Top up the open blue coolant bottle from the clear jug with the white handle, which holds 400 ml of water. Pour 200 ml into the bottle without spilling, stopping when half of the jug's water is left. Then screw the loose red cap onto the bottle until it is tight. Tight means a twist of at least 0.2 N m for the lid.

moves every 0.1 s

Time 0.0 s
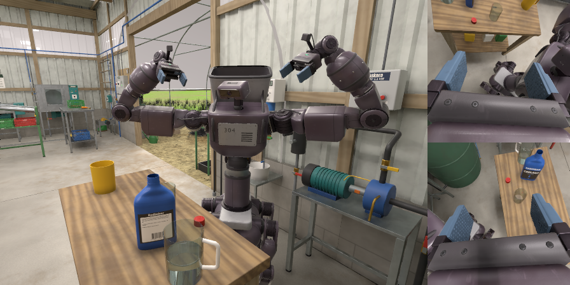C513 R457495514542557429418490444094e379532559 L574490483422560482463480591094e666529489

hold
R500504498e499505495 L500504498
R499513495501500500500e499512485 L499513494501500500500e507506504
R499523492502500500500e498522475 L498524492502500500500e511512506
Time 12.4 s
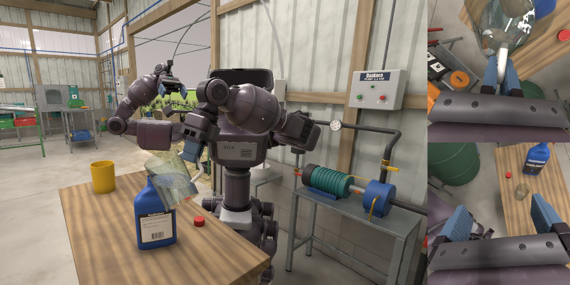C513 R457510514542557429418490444094e379547541 L484547390469592477535534587010e569535442

hold
hold
hold
hold
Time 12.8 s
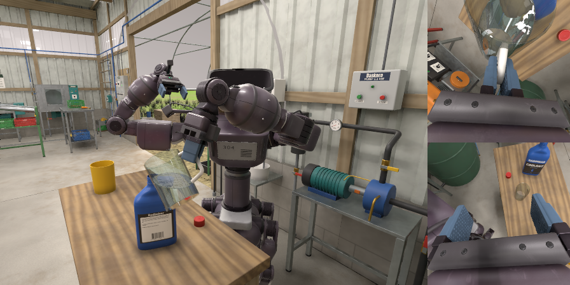C513 R457510514542557429418490444094e379547541 L484547390469592477535534587010e569535442

hold
L497497503497499498500
L494496507493499495500
L491494509492500494500
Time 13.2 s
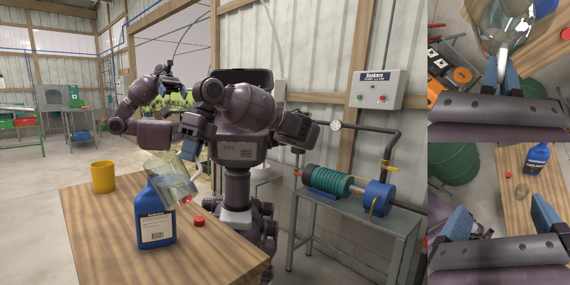C513 R457510514542557429418490444094e379547541 L483547392474592471536537585010e568534443

L492492509492500494500
L493492507493500494500
L494493506492500494500
L495493505493500494500
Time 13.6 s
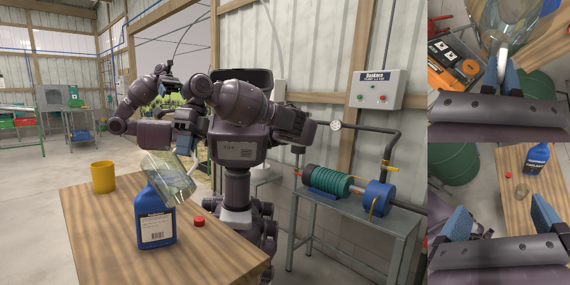C513 R457510514542557429418490444094e379547541 L480544394483591462540542581010e564530445

L498494503494500495500
L500495501495500496500
L501497499496500497500
L501498500497500498500
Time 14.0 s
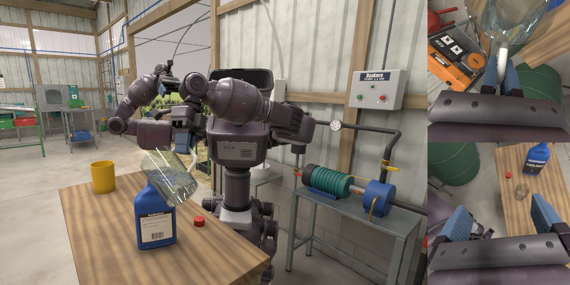C513 R457510514542557429418490444094e379547541 L480543394488589457543544579010e562528446

L500498500498500499500
L500497501
L500497501499500500500
L500497501499500500500
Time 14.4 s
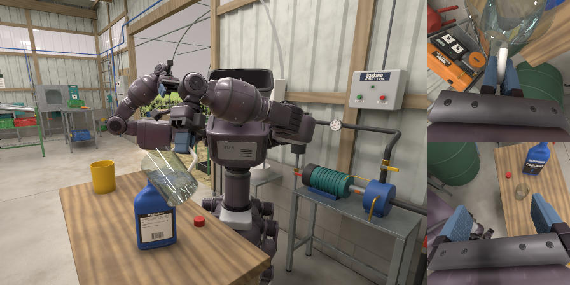C513 R457510514542557429418490444094e379547541 L480543395490589455543544578010e562527446

L500498501498500500500
L499498501
L499497501499500499500
L499497501499500499500
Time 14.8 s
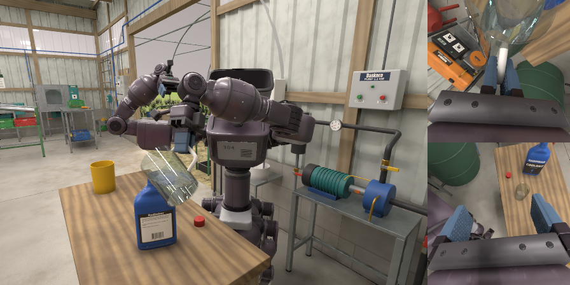C513 R457510514542557429418490444094e379547541 L479543395491589454544545578010e561527446

hold
L500498501498500500500
hold
L499497501
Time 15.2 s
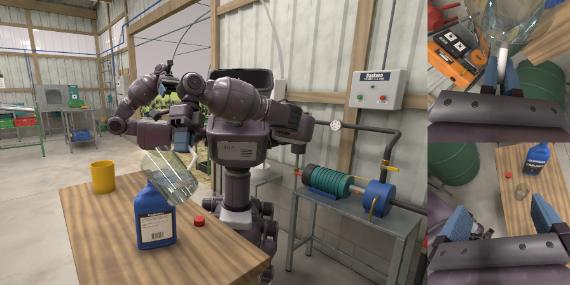C513 R457510514542557429418490444094e379547541 L479542395491588453544546577010e561527447

L499497501499500500500
L499497502499500499500
hold
L500498501499500500500
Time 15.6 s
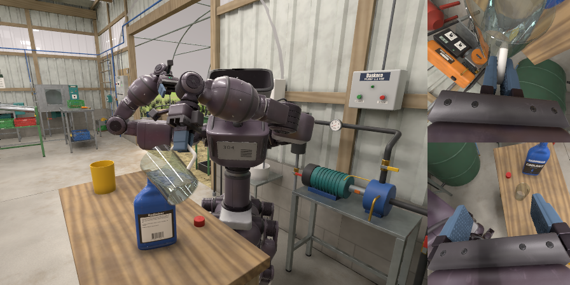C513 R457510514542557429418490444094e379547541 L479542395493588453545545577010e560526447

L500498501498500500500
hold
L499498501499500499500
L499497501499500499500
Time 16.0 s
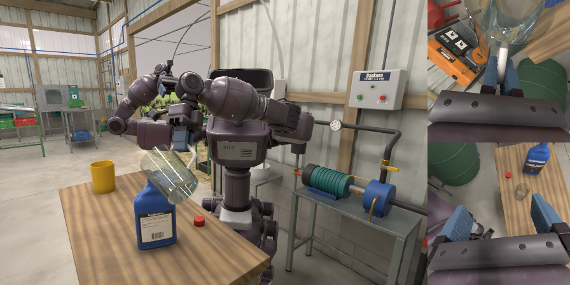C513 R457510514542557429418490444094e379547541 L479542395494587451545546576010e560526447

hold
L500497501498500500500
hold
L499497501
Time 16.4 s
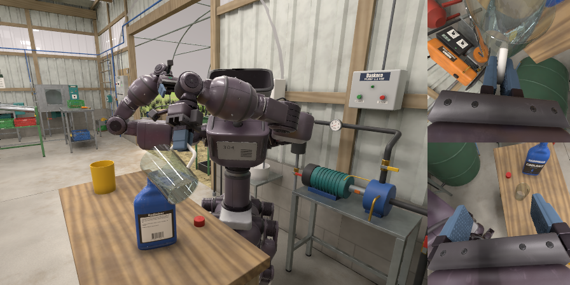C513 R457510514542557429418490444094e379547541 L479541396494586450546547576010e560525447

L499497501499500499500
L498497502
L499498502
L499498502499500500500
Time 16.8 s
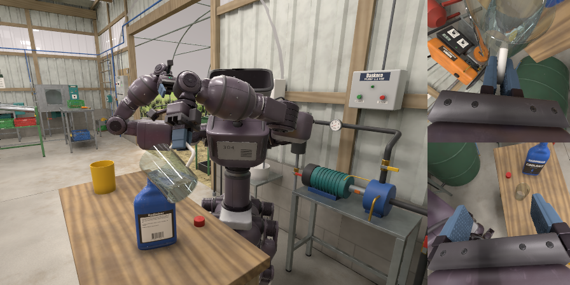C513 R457510514542557429418490444094e379547541 L478541396495586450546546575010e559525448

hold
hold
hold
hold
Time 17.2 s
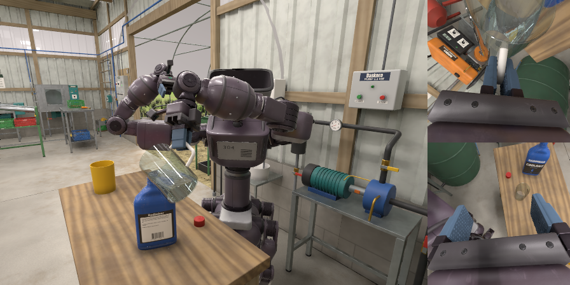C513 R457510514542557429418490444094e379547541 L478541396495586449546547575010e559525448

hold
hold
hold
hold
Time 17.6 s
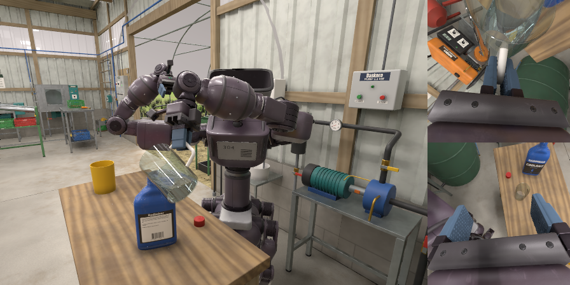C513 R457510514542557429418490444094e379547541 L478541396495586449546547575010e559525448

L500498500498500499500
L500497500
L500497501498500499500
L500497501498500499500
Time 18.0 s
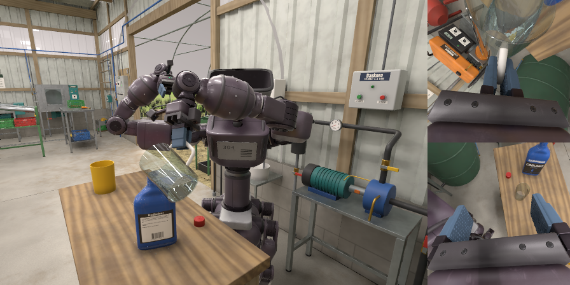C513 R457510514542557429418490444094e379547541 L478540396497585448547547574010e558524448

L499498501498500499500
L499498501
L499498501499500499500
L500498501
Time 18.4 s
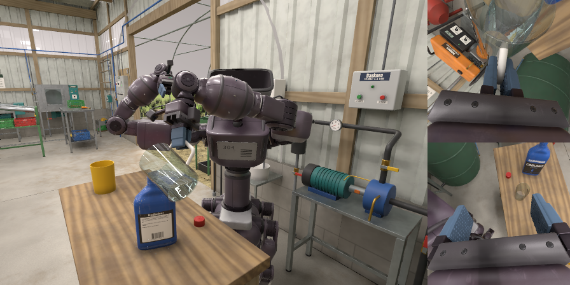C513 R457510514542557429418490444094e379547541 L478540396498585447548547574010e558524449

L499498502498500499500
hold
L499498501
L499497501499500500500
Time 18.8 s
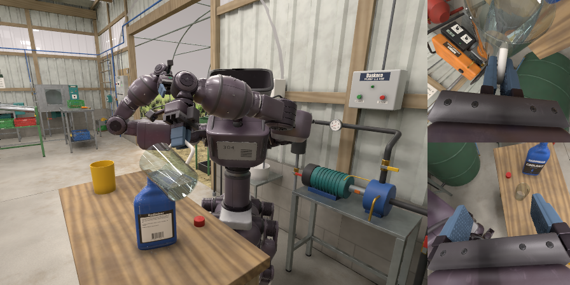C513 R457510514542557429418490444094e379547541 L477539397499584446548548573010e557524449

L499497501499500499500
L500498501498500499500
L500498501
hold
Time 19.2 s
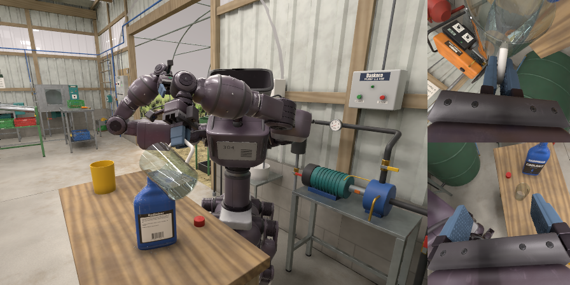C513 R457510514542557429418490444094e379547541 L477539397500583444549549572010e557523449

L499498501499500499500
hold
L499498501498500499500
L500498501
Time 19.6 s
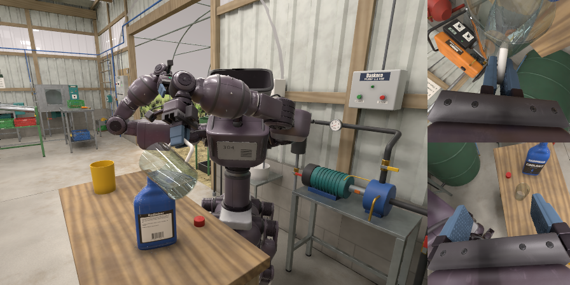C513 R457510514542557429418490444094e379547541 L477539397501582443550549572010e556523450

L499498501499500499500
L499498501
L500501500502500503500
L503505498506500507500
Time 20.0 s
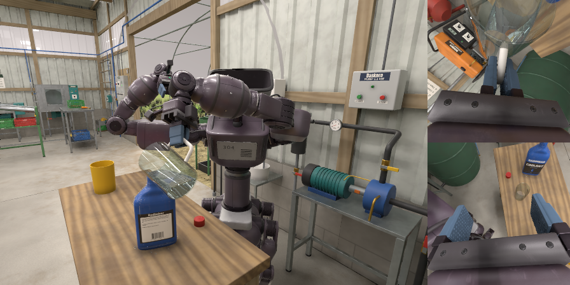C513 R457510514542557429418490444094e379547541 L477539398500583445549548573010e556523450

L507510494510500511500
L508511492513500513500
L509512491514500514500
L508511492513500513500
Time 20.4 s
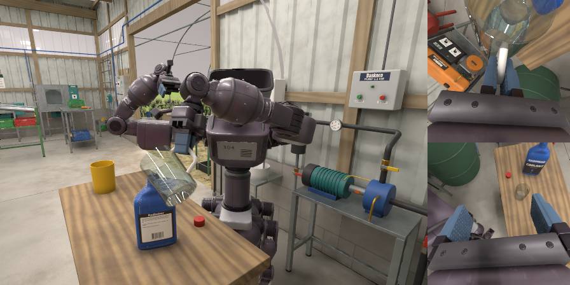C513 R457510514542557429418490444094e379547541 L480544394484591461541542581010e563528446

L505507495508500508500
hold
hold
hold
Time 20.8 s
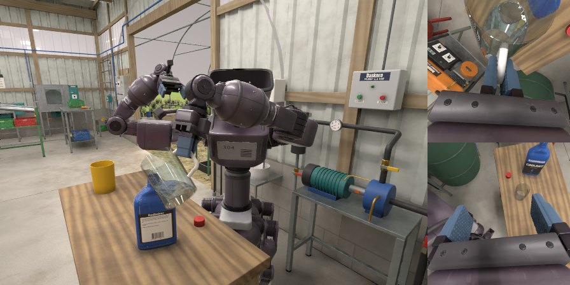C513 R457510514542557429418490444094e379547541 L480545394480592465539540583010e565531444

L501500500
hold
hold
hold
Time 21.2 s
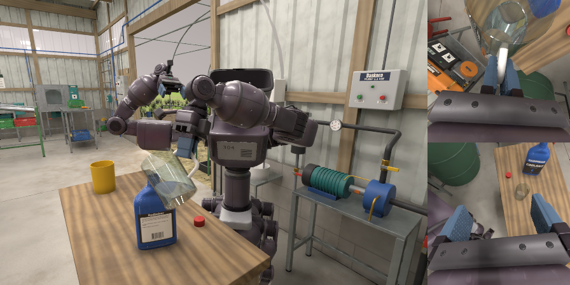C513 R457510514542557429418490444094e379547541 L481546393480592465539540583010e565531444

hold
hold
hold
hold
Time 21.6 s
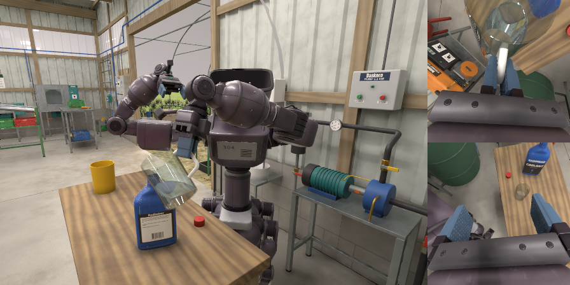C513 R457510514542557429418490444094e379547541 L481546393480592465539540583010e565531444

hold
hold
hold
hold
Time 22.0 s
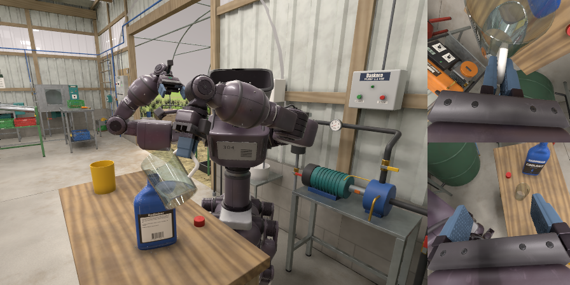C513 R457510514542557429418490444094e379547541 L481546393480592465539540583010e565531444

hold
hold
hold
hold
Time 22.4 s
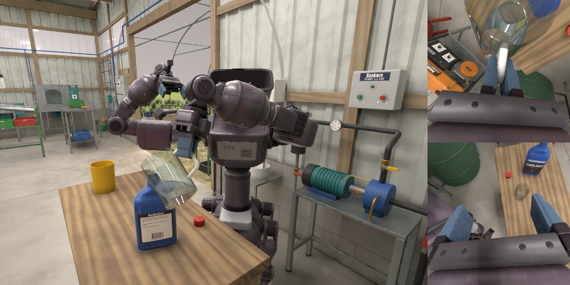C513 R457510514542557429418490444094e379547541 L481546393480592465539540583010e565531444

hold
hold
hold
hold
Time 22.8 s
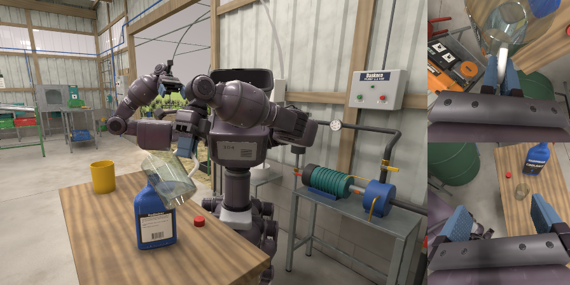C513 R457510514542557429418490444094e379547541 L481546393480592465539540583010e565531444

hold
hold
hold
hold
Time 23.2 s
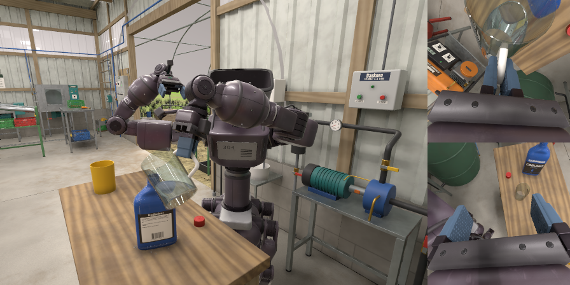C513 R457510514542557429418490444094e379547541 L481546393480592465539540583010e565531444

hold
hold
hold
hold
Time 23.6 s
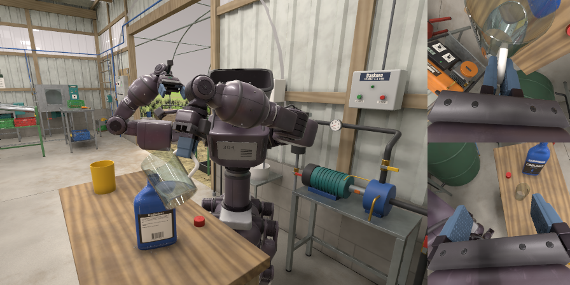C513 R457510514542557429418490444094e379547541 L481546393480592465539540583010e565531444

hold
hold
hold
hold
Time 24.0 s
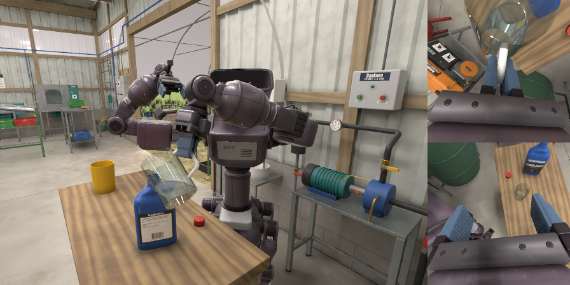C513 R457510514542557429418490444094e379547541 L481546393480592465539540583010e565531444

hold
hold
hold
hold
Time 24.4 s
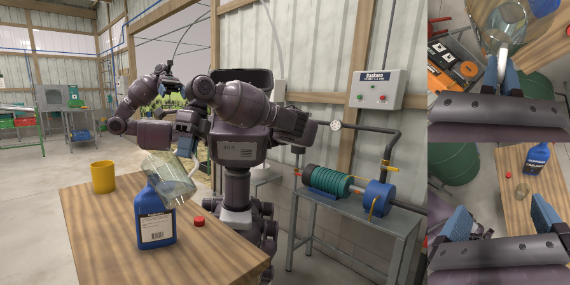C513 R457510514542557429418490444094e379547541 L481546393480592465539540583010e565531444

hold
L503500497504500504500
L508501492508500508500
L513503486511500512500
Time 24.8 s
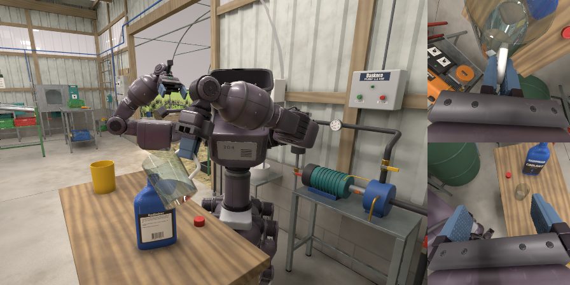C513 R457510514542557429418490444094e379547541 L483546392473592472536536586010e566532443

L516505484512501513500
L518507482513501514500
L520509479514500514500
L520516478514500514500
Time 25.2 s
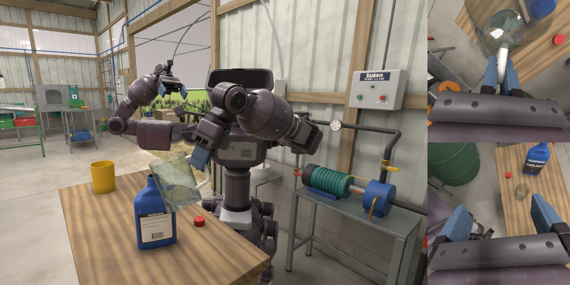C513 R457510514542557429418490444094e379547541 L490550384455589490531526592010e573539441

L517525479514500514500
L512537482513500513500
L509544484513500513500
L506549486512500513500
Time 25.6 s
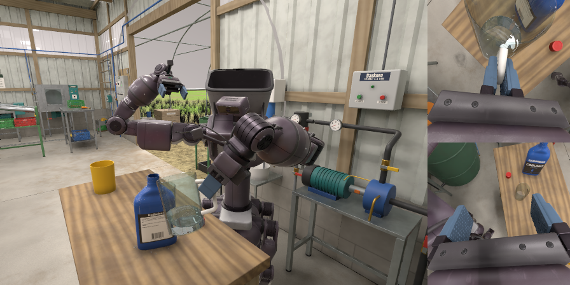C513 R457510514542557429418490444094e379547541 L495565377440579506527514595010e576551438

L506549486512499512500
L505547488511500511500
L504542489510500510500
L503538491507500508500
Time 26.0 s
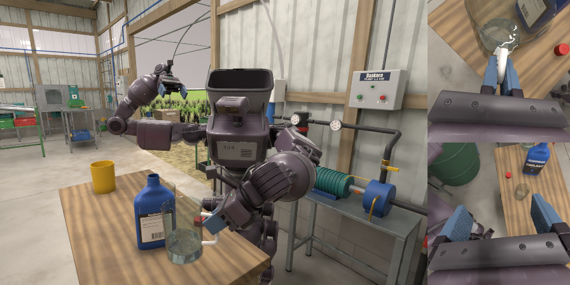C513 R457510514542557429418490444094e379547541 L497584372428568517526503597010e574563439

L502534494505500505500
L501530497503500503500
L500525499
L500519500
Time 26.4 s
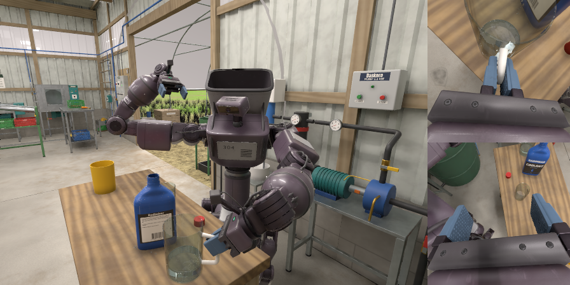C513 R457510514542557429418490444094e379547541 L497596371426565519526501597010e570569440

L501514500
L500506500
hold
hold
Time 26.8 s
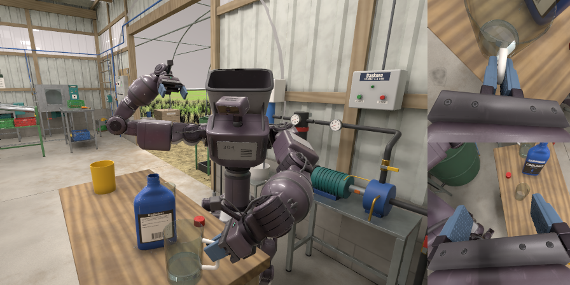C513 R457510514542557429418490444094e379547541 L497599371427565519526501597010e570570440

hold
hold
L500500500500500500540
L500500500500500500540
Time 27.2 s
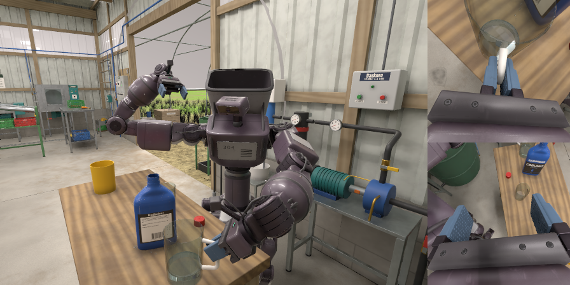C513 R457510514542557429418490444094e379547541 L497599371427565519526501597010e570570440

L500500500500500500540
L500500500500500501540
L500500500500500500540
L501500500500500500528
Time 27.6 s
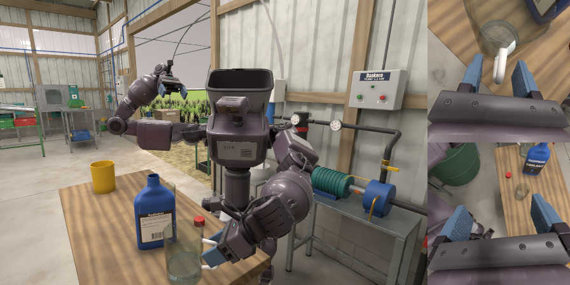C513 R457510514542557429418490444094e379547541 L497599371426565519526501597050e570570440

hold
hold
hold
hold
